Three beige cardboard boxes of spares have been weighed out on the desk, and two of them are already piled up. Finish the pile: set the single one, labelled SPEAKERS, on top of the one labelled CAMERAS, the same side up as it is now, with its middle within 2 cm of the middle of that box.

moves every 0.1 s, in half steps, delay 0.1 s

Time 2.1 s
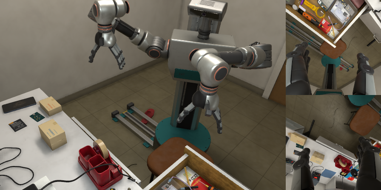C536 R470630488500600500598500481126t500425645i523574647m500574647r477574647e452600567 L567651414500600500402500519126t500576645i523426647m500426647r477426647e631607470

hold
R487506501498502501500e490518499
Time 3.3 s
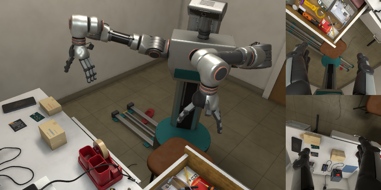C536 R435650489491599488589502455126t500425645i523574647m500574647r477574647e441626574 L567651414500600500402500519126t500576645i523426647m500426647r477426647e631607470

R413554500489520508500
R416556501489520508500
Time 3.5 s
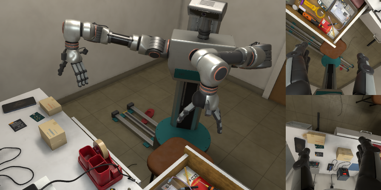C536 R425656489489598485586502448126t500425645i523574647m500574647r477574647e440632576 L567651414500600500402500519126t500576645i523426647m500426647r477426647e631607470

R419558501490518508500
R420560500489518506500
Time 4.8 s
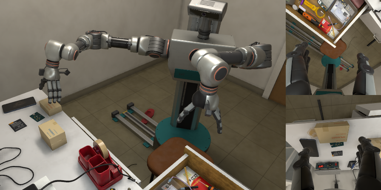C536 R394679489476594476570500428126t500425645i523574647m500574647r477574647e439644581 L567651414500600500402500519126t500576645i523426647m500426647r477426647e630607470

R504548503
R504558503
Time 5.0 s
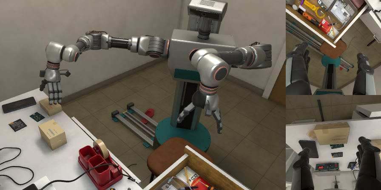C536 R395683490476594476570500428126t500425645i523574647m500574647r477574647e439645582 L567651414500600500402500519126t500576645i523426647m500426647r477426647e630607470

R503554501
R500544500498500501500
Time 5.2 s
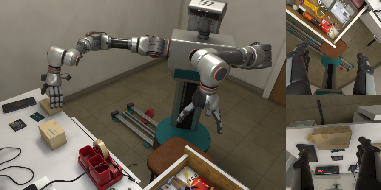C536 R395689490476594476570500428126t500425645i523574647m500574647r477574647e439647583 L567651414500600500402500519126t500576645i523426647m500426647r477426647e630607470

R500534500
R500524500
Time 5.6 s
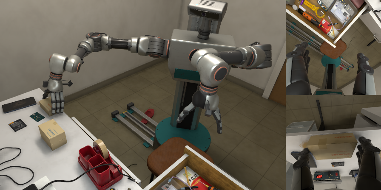C536 R395697490475594476570500428126t500425645i523574647m500574647r477574647e439648584 L567651414500600500402500519126t500576645i523426647m500426647r477426647e630607470

hold
Rt500502500i500497500m500497500r500497500
Rt500505500i500495500m500495500r500495500
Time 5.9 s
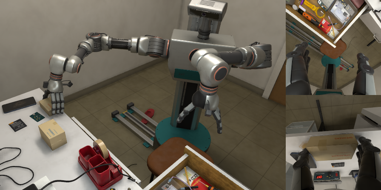C536 R395698490475594476570500428126t500426645i523572647m500572647r477572647e439649584 L567651414500600500402500519126t500576645i523426647m500426647r477426647e630607470

hold
Rt500504500i500496500m500496500r500496500
Rt500503500i500496500m500496500r500496500
Rt500503500i500496500m500496500r500496500
Rt500503500i500496500m500496500r500496500
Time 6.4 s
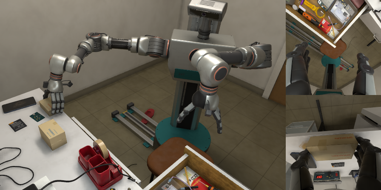C536 R395697490475594476570500428117t500431645i523566647m500566647r477566647e439649584 L567651414500600500402500519126t500576645i523426647m500426647r477426647e630607470

Rt500503500i500496500m500496500r500496500
Rt500503500i500496500m500496500r500496500
Rt500503499i500496499m500496499r500496499
Rt500503499i500496499m500496499r500496499
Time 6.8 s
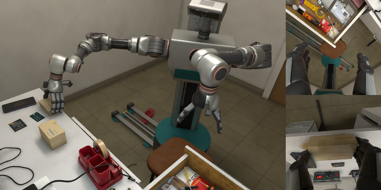C536 R395697490475594476570500428109t500434646i523561647m500561647r477561647e439649584 L567651414500600500402500519126t500576645i523426647m500426647r477426647e630607470

Rt500499500i500501500m500501500r500501500
Rt500503501i500500501m500500501r500500501
Rt500508502i500498501m500498501r500498501
R500498500t500510502i500495501m500495501r500495501
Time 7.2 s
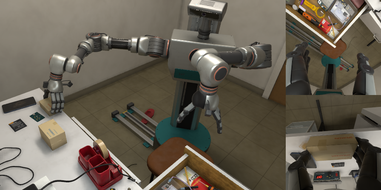C536 R395698490475594476570500428109t500434645i523561647m500561647r477561647e439649584 L567651414500600500402500519126t500576645i523426647m500426647r477426647e630607470

R500488500
R500476500t500509502i500493501m500493501r500493501
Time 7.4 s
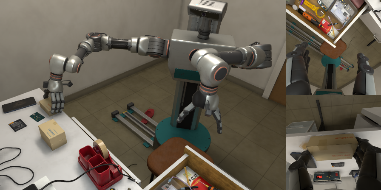C536 R395697490475594476570500428106t500436645i523560647m500560647r477560647e439648584 L567651414500600500402500519126t500576645i523426647m500426647r477426647e630607470

R502460499t500508501
R503444496
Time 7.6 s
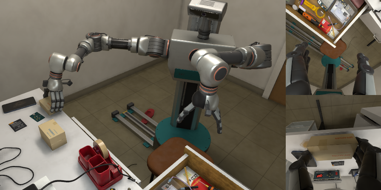C536 R395695490475594476570500428105t500437646i523560647m500560647r477560647e439648584 L567651414500600500402500519126t500576645i523426647m500426647r477426647e630607470

R506430485t500509501m500495500r500495500
R511426474
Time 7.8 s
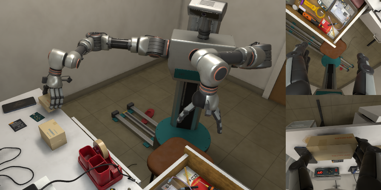C536 R395687489475594476570500428105t500436645i523559647m500559647r477559647e439646582 L567651414500600500402500519126t500576645i523426647m500426647r477426647e630607470

R514436463
R517452456
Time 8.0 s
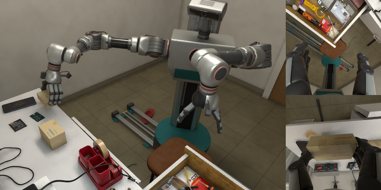C536 R396681487475594475570500428105t500436645i523559647m500559647r477559647e439644580 L567651414500600500402500519126t500576645i523426647m500426647r477426647e630607470

R516468462
R511480474
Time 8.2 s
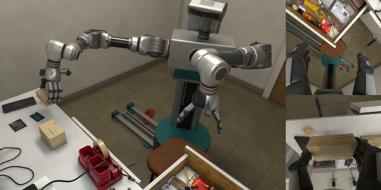C536 R398675482475594476570500428105t500437645i523559647m500559647r477559647e439640576 L567651414500600500402500519126t500576645i523426647m500426647r477426647e630607470

R506492485
R502498495
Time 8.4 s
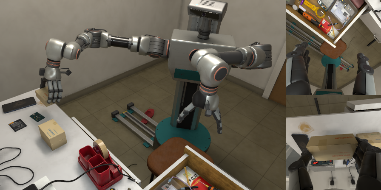C536 R399673478475594476570500428105t500437645i523559647m500559647r477559647e439637572 L567651414500600500402500519126t500576645i523426647m500426647r477426647e630607470

hold
hold
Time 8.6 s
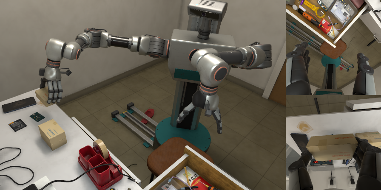C536 R399673478475594476570500428105t500437645i523559647m500559647r477559647e439637572 L567651414500600500402500519126t500576645i523426647m500426647r477426647e630607470

R505500488
R511500471
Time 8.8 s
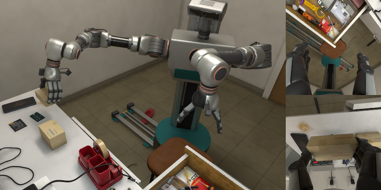C536 R400673478475594476570500428105t500437645i523559647m500559647r477559647e439637572 L567651414500600500402500519126t500576645i523426647m500426647r477426647e630607470

R520500453
R526500435
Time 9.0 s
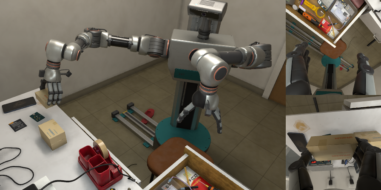C536 R401673474475594476570500428105t500437645i523559647m500559647r477559647e439636570 L567651414500600500402500519126t500576645i523426647m500426647r477426647e630607470

R532500421
R537498409
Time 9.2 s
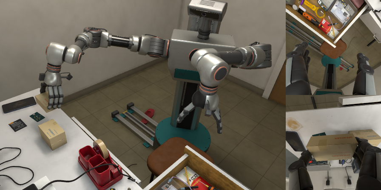C536 R404673466475594476570500428105t500437645i523559647m500559647r477559647e440633564 L567651414500600500402500519126t500576645i523426647m500426647r477426647e630607470

R539498405e527464412
R539500408500502500500
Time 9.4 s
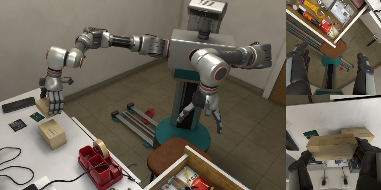C536 R409673453476594476570500428105t500437645i523559647m500559647r477559647e444627550 L567651414500600500402500519126t500576645i523426647m500426647r477426647e630607470

R533504415
R529512427
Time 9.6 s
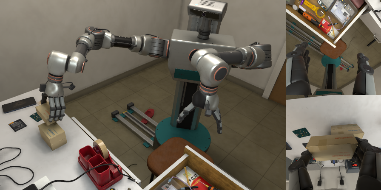C536 R412673445475594477569500428105t500437645i523559647m500559647r477559647e446626545 L567651414500600500402500519126t500576645i523426647m500426647r477426647e630607470

R520522450
R512528473
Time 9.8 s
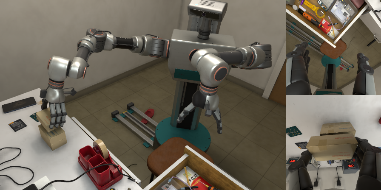C536 R415675438475594477569500428105t500437645i523559647m500559647r477559647e449625536 L567651414500600500402500519126t500576645i523426647m500426647r477426647e630607470

R505524488
R501518497
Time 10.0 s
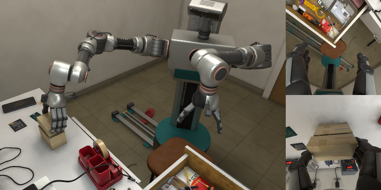C536 R416678436475594477569500428105t500437645i523559647m500559647r477559647e451626533 L567651414500600500402500519126t500576645i523426647m500426647r477426647e630607470

R500508500
hold
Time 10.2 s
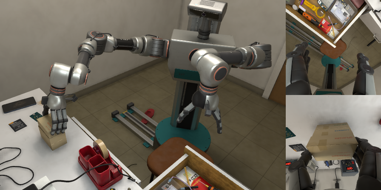C536 R416680435475594476569500428105t500437645i523559647m500559647r477559647e450627533 L567651414500600500402500519126t500576645i523426647m500426647r477426647e630607470

hold
R500502500t500504501i500498500m500497501r500497501
Rt500501500i500500501m500500501r500500501
Rt500499500i500501500m500501500r500501500
Rt500498500i500501500m500501500r500501500
Rt500498500i500502500m500502500r500502500
Rt500497500i500503500m500503500r500503500
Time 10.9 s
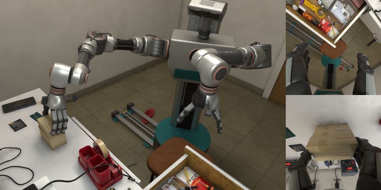C536 R416680435475594476569500428109t500434645i523561647m500561647r477561647e450627533 L567651414500600500402500519126t500576645i523426647m500426647r477426647e630607470

Rt500493500i500508500m500509500r500509500
Rt500493501i500511500m500510500r500508501
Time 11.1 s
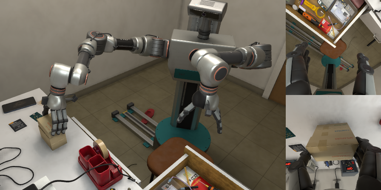C536 R416680435475594476569500428113t500433645i523563647m500563647r477563647e450627533 L567651414500600500402500519126t500576645i523426647m500426647r477426647e630607470

Rm500509500r500507500
Rt500496500r500505500
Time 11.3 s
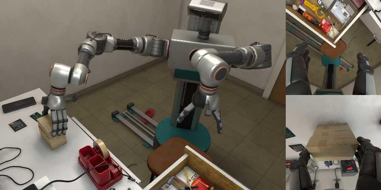C536 R416680435475594476569500428126t500427645i523571647m500571647r477570647e450627533 L567651414500600500402500519126t500576645i523426647m500426647r477426647e630607470

Ri500501500
hold
R500494500
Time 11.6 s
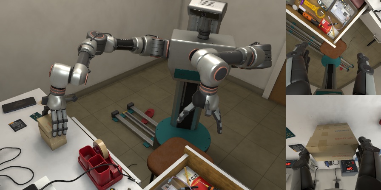C536 R416680435475594476569500428126t500425645i523574647m500574647r477574647e450627533 L567651414500600500402500519126t500576645i523426647m500426647r477426647e630607470

R500482500
R500464500e506480499
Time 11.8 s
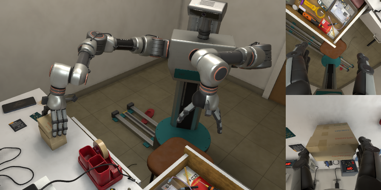C536 R416679435475594476569500428126t500424645i523574647m500574647r477574647e450627533 L567651414500600500402500519126t500576645i523426647m500426647r477426647e630607470

R500446500
R508432507
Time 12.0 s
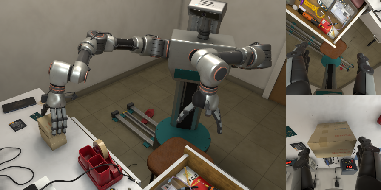C536 R416676435475594476569500428126t500424645i523574647m500574647r477574647e451625533 L567651414500600500402500519126t500576645i523426647m500426647r477426647e630607470

R520422516
R535426531
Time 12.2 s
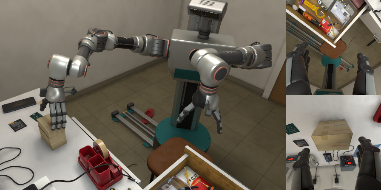C536 R417668436475594476569500428126t500424645i523574647m500574647r477574647e452623533 L567651414500600500402500519126t500576645i523426647m500426647r477426647e631607470

R553438546e487474551
R559452554e483480557
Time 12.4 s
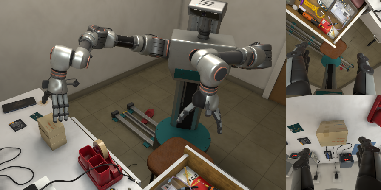C536 R421660439475594476569500428126t500424645i523574647m500574647r477574647e451620536 L567651414500600500402500519126t500576645i523426647m500426647r477426647e631607470

R555464550
R544476539
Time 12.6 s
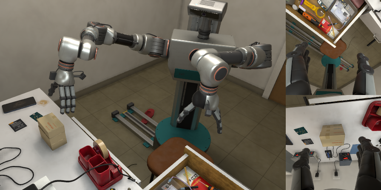C536 R429653446475594476569500428126t500424645i523574647m500574647r477574647e448617545 L567651414500600500402500519126t500576645i523426647m500426647r477426647e631607470

R532484528
R519490517
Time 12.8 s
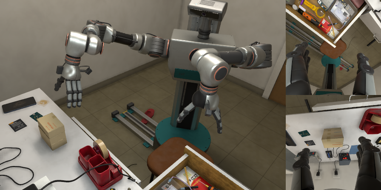C536 R432651449475594476569500428126t500424645i523574647m500574647r477574647e448617547 L567651414500600500402500519126t500576645i523426647m500426647r477426647e631607470

R508496507
hold
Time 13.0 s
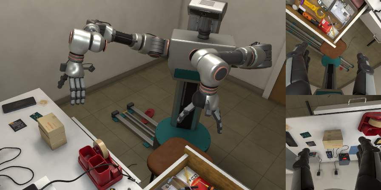C536 R435650452475594476569500428126t500424645i523574647m500574647r477574647e447617549 L567651414500600500402500519126t500576645i523426647m500426647r477426647e631607470

hold
hold
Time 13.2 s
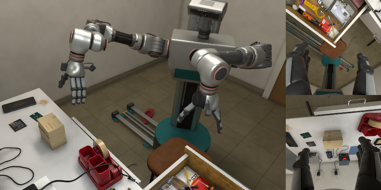C536 R435650452475594476569500428126t500424645i523574647m500574647r477574647e447617549 L567651414500600500402500519126t500576645i523426647m500426647r477426647e631607470

hold
hold
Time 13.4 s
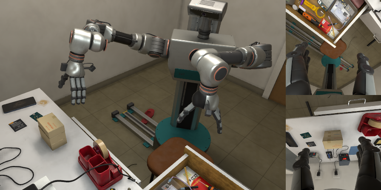C536 R435650452475594476569500428126t500424645i523574647m500574647r477574647e447617549 L567651414500600500402500519126t500576645i523426647m500426647r477426647e631607470

hold
hold
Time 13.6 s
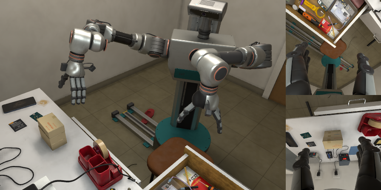C536 R435650452475594476569500428126t500424645i523574647m500574647r477574647e447617549 L567651414500600500402500519126t500576645i523426647m500426647r477426647e631607470

hold
hold
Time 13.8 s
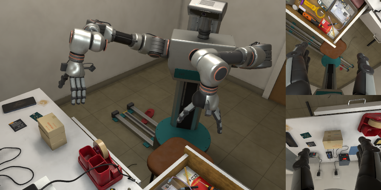C536 R435650452475594476569500428126t500424645i523574647m500574647r477574647e447617549 L567651414500600500402500519126t500576645i523426647m500426647r477426647e631607470

hold
hold
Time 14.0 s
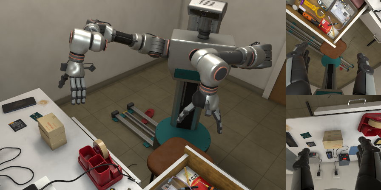C536 R435650452475594476569500428126t500424645i523574647m500574647r477574647e447617549 L567651414500600500402500519126t500576645i523426647m500426647r477426647e631607470

done
